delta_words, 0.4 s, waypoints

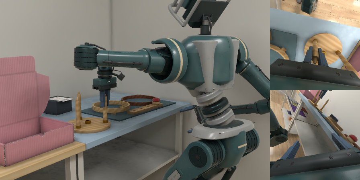R 266 474 1682, -96 19 -22, -28 -77 57, 110. L -139 335 1481, -2 100 2, -62 0 -79, 18. Base. Camera 1240, 0 18 98, 100 0 0

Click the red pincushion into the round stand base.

R right 0 L left 1 down 1 open 22 B500500500
